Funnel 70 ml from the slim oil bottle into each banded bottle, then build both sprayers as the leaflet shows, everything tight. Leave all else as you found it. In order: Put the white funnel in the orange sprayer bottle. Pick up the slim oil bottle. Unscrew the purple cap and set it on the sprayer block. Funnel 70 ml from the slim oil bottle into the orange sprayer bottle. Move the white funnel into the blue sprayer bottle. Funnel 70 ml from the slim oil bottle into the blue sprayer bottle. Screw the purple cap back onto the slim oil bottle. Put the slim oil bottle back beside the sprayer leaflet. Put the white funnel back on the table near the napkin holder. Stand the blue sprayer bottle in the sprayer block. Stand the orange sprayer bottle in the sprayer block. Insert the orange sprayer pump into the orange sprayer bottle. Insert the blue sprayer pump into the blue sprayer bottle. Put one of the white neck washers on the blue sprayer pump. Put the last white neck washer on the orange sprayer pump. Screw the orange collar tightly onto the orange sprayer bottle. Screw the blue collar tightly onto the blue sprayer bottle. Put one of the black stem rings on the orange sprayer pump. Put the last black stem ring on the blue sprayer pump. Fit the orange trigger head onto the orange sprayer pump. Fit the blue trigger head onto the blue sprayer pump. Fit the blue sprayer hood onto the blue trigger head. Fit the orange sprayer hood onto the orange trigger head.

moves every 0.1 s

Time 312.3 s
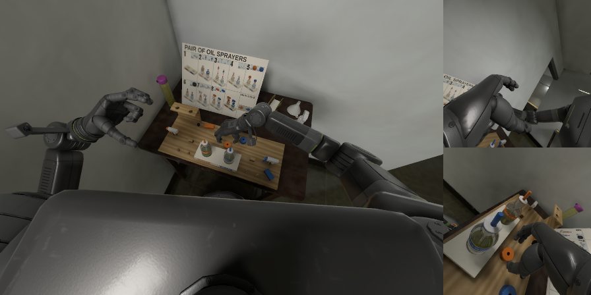C564 R509655333499600500401499514052t515514624i524580626m507581625r490540566l479539560e594601286 L454569299593501462467550420087t515504624i523403626m507402626r490460566l479461559e395610227 E504564

hold
hold
hold
R501511500500499499500
R501521499
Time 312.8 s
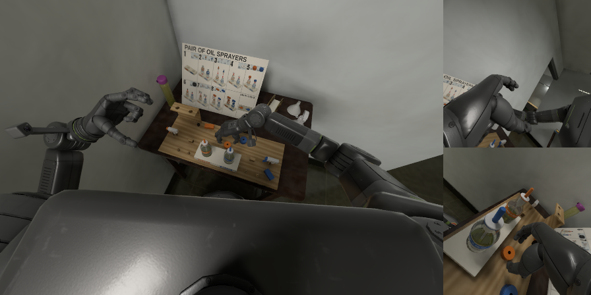C564 R509658333500600500401500514052t515514624i524580626m507581625r490540566l479539560e594601286 L454569299593501462467550420087t515504624i523403626m507402626r490460566l479461559e395610227 E504564

R501525499
R501520500
R501511501
R501504500
hold
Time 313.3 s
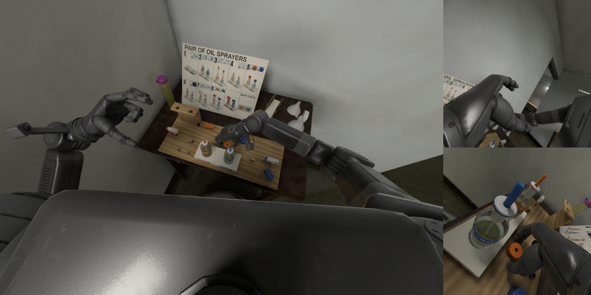C564 R509664333500600500401500513052t515514624i524580626m507581625r490540566l479539560e592604284 L454569299593501462467550420087t515504624i523403626m507402626r490460566l479461559e395610227 E504564

Rt500503500i500497500m500497500
Rt500509500i500491500m500492500
Rt500512500i500488500m500488500
Rt500505499i500498499m499498499
Rt501517496i499492498m499492498r500500498l501501498
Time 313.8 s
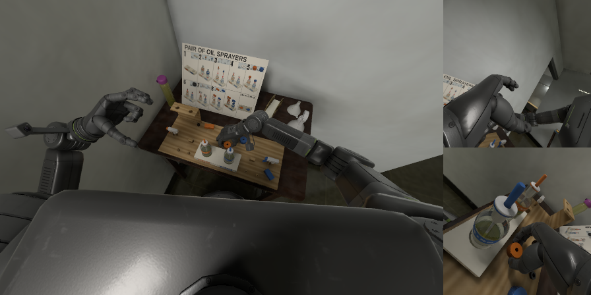C564 R509664333500600500401500513034t515523624i524572625m506572625r490540566l479539560e592604284 L454569299593501462467550420087t515504624i523403626m507402626r490460566l479461559e395610227 E504564

Rt500498500i500497500m500496500r500501500l500501500
Rt501511498i499492499m500492499r500500499l500500499
Rt503525492i499486497m500487496r500500497l500500498
Rt504537485i498484495m499485493r500500497
Rt503533487i498485495m499486494r500500497l501501497
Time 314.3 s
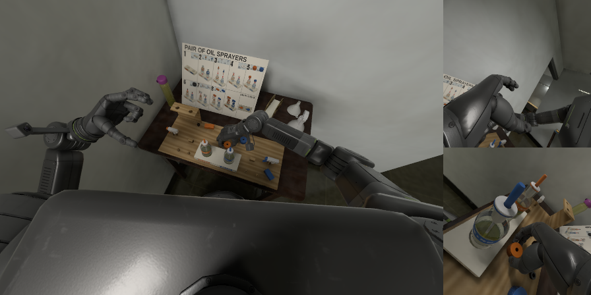C564 R509664333500600500401500513027t515526623i524568625m506569625r490540563l479539557e592604284 L454569299593501462467550420087t515504624i523403626m507402626r490460566l479461559e395610227 E504564

R501498500t503530490i498484496m500485495r500500497
R501489500t503526491i498485496m500486495l501501498
R501479500t503522493i498487497m500488496r500500497l500500498
R501473500t502517496i498491498m500491497l500500498
R501475500t501512497i499493498m500493498r500501497l500500498
